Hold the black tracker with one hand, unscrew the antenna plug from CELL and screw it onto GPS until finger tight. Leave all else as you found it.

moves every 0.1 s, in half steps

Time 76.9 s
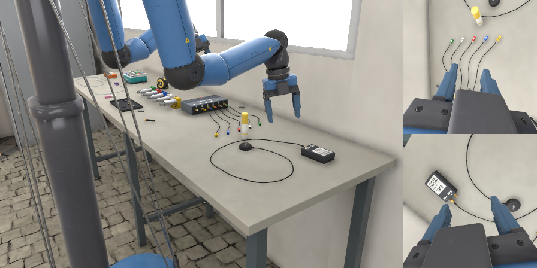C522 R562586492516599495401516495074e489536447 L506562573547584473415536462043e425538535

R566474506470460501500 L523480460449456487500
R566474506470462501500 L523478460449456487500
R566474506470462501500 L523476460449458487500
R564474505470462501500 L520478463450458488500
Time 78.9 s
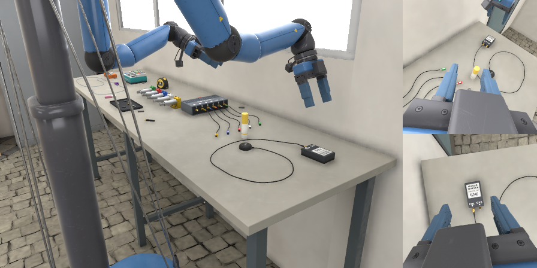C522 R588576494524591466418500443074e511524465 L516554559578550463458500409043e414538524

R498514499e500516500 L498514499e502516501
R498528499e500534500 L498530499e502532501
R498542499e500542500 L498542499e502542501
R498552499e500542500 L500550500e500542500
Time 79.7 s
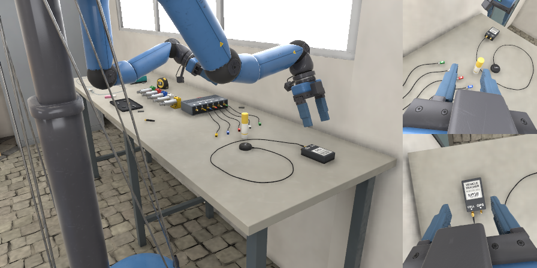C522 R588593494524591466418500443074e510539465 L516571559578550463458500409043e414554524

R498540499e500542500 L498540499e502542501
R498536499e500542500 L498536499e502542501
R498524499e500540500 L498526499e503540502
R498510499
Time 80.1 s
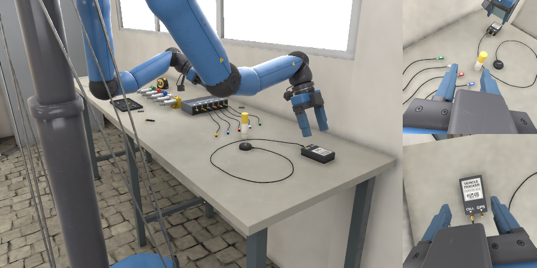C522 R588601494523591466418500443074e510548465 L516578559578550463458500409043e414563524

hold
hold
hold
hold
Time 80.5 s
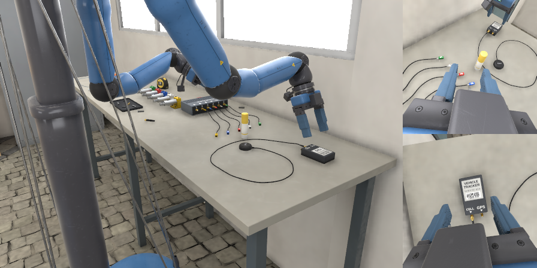C522 R588601494524591466418500443074e511549465 L516578559578550463458500409043e415563524

R501512491
R502522482
R505534475
R507540468501500498500
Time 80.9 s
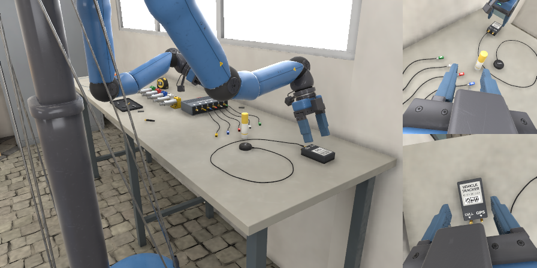C522 R588605492523591466418500443074e510550463 L516578559578550463458500409043e415563524

R508538474
R508534481
R508530484
R506526487
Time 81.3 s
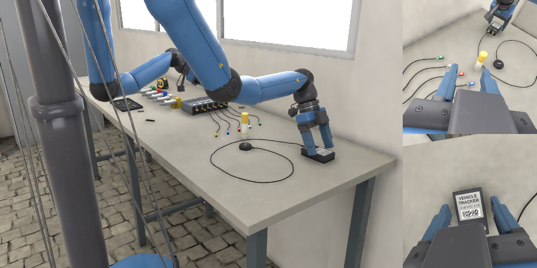C522 R590614486524591466418500443074e511550461 L516578559578550463458500409043e415563524

R504520491
R503514492
R502508494
hold
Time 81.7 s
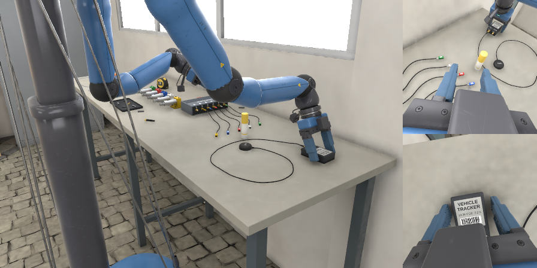C522 R591618485524591466418500443074e512550461 L516578559578550463458500409043e415563524

hold
R498498499500500500460
R498498499500500500460
R498498499500500500460
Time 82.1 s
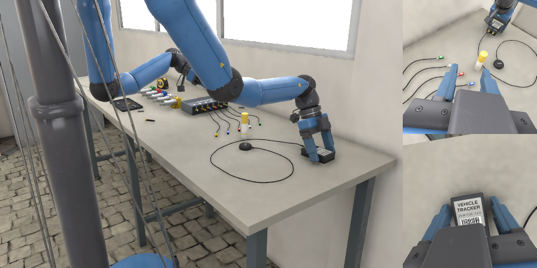C522 R592618485524591466418500443066e512550461 L516578559578550463458500409043e415563524

hold
R498498499500498500460
R497498501500500500490
R499498502500500500490
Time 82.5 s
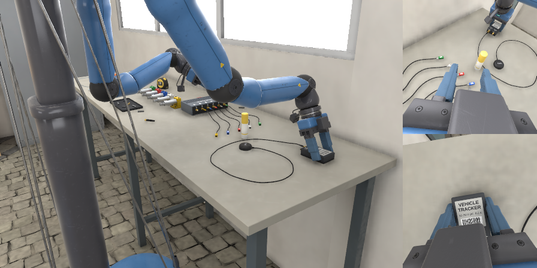C522 R591618485524591466418500443055e511550461 L516578559578550463458500409043e415563524

R500500500500500500490
hold
hold
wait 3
R498492499 L502500489
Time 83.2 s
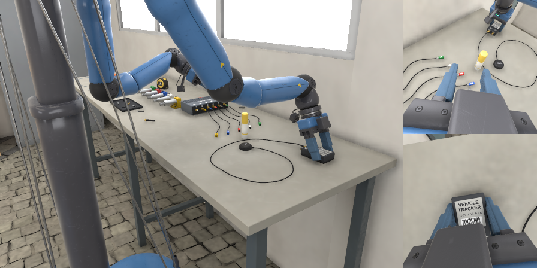C522 R592618485524591466418500443055e512550461 L516579559578550463458500409043e415563524

R497482498 L509500477
R496466499502498501500 L518500456
R493456500505494503500 L526500440
R482456498509486508500 L530500431
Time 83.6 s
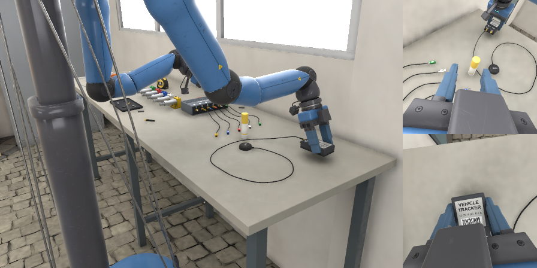C522 R591610485523592469420500440055e510551460 L521579549578551463458500409043e412563523

R471466497513480516500 L532500428
R468478497515478520500 L532500428
R468488497517476521500 L532500428
R467494499517474521500 L532500428
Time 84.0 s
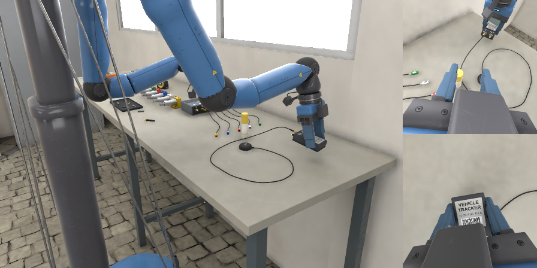C522 R584606484513598484432497426055e506554455 L528579533578551464458500409043e409563524

R467496499516476518500 L534500429
R463498497516476518500 L534500429
R465498495517476521500 L532500428
R466496496517476521500 L532500428
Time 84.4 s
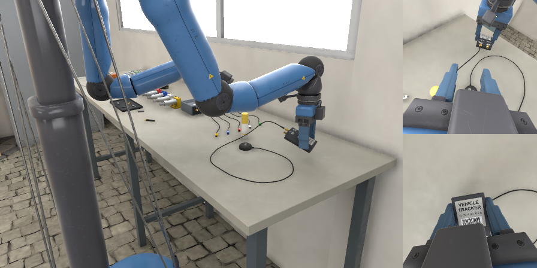C522 R576606484500600498448498415055e504556451 L536580517578550464458500409043e411563527

R469496496515478517500 L532500428
R475496498511484512500 L533500430
R484496499506490509500 L529500435
R491498499504496505500 L521500451
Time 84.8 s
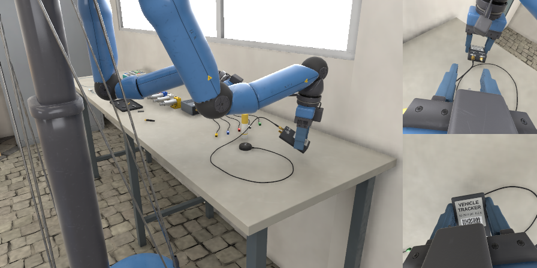C522 R572606484492600505457501410055e504556449 L543580504578550464458500409043e417563528

L511500469
L505498486
hold
hold
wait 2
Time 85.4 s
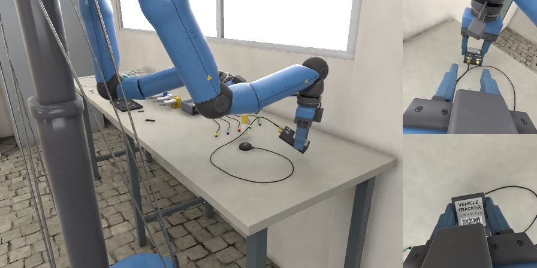C522 R572606484491599505457501410055e504556448 L544580500578550463458500409043e419563528

hold
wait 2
L508514496517512490500
L520532489534524482484
L527540485542528480500
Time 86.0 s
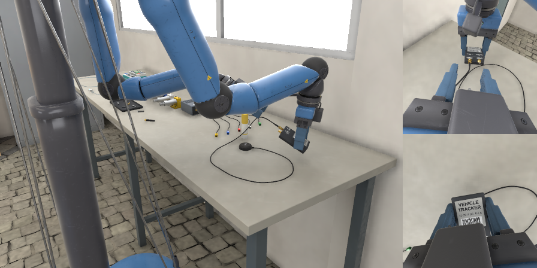C522 R572606484491599505457501410055e504556448 L547584499578550463450514414043e421563528

R500498500 L530542484545528480471
L528536483536522483500
L527526485532520485500
L522518489549530478500
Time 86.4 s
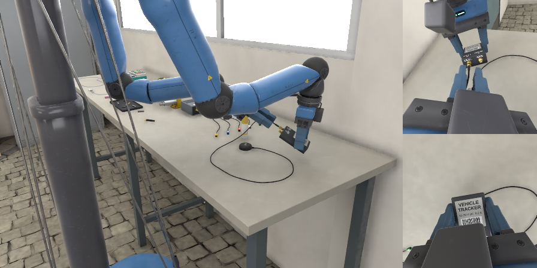C522 R572606484491599505457501410055e504556449 L554592496578550463440544433014e428563527

L518512491570544468500
L513508492582552461500
L510506492586556459500
L509506494587556460500
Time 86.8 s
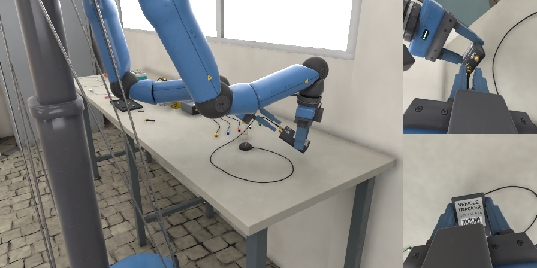C522 R572606484491599505457501410055e504556449 L557594494578550463444583495014e432562526

L506504495586554459500
L502502497578550464500
L501502498565542469485
L501500498540526481500
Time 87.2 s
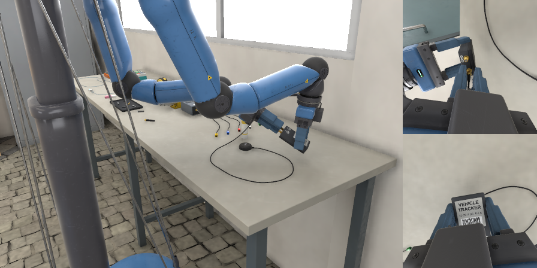C522 R572606484491599505457501410055e504556449 L559595493578550463478578559014e433562526

hold
hold
hold
hold
